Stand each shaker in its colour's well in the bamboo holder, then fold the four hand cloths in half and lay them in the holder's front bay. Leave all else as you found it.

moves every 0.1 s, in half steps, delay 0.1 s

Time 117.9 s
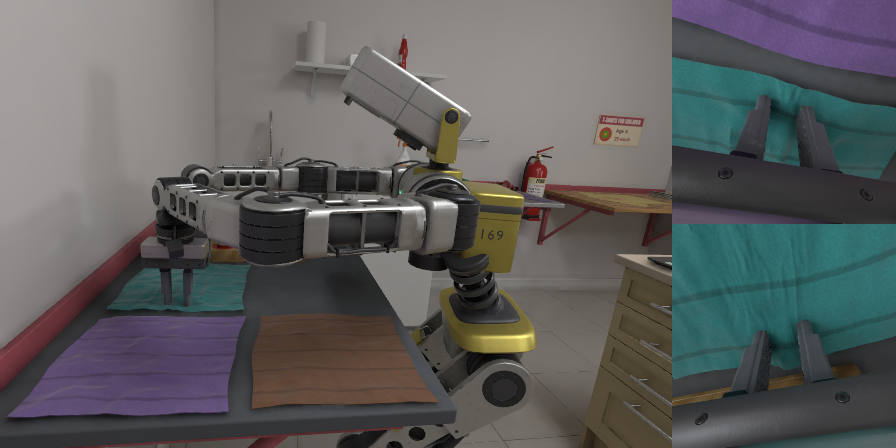C514 R422589471500600500401500485024e485535508 L430589423500600500401500485024e483534374

L498502500
R500502500500500500495 L498502500500500500495
hold
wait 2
R500502500500500500495 L500502500500500500495
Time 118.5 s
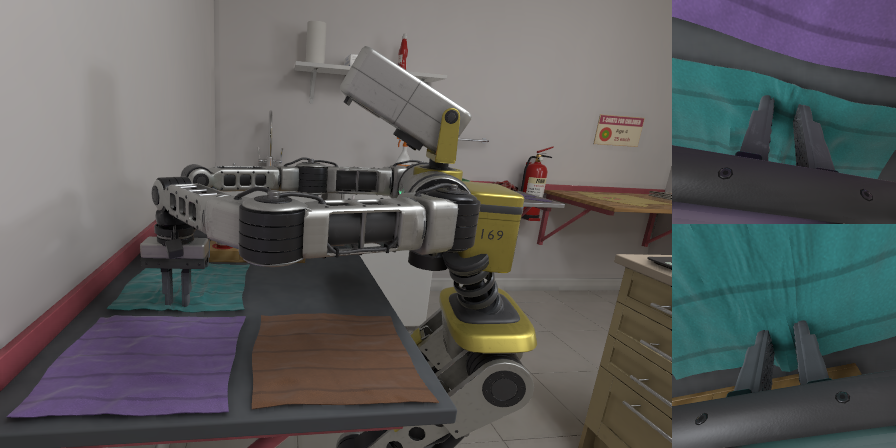C514 R423589471500600500401500485020e485535508 L430589423500600500401500485020e483534374

hold
hold
hold
R498502500500502498494 L500500500500500498495
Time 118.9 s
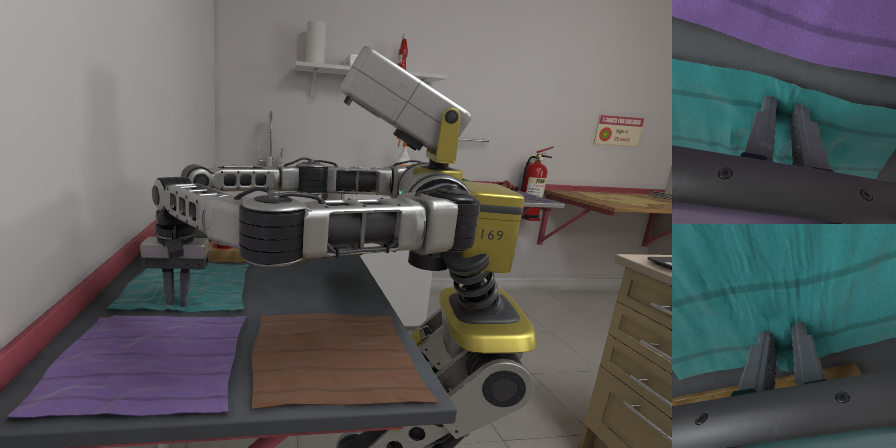C514 R423589471500600500401500485015e485535509 L430589423500600500401500485015e483534374

hold
R500502502500500500500 L500502500500500500500
hold
R500502502500500500495 L500502500500500500495
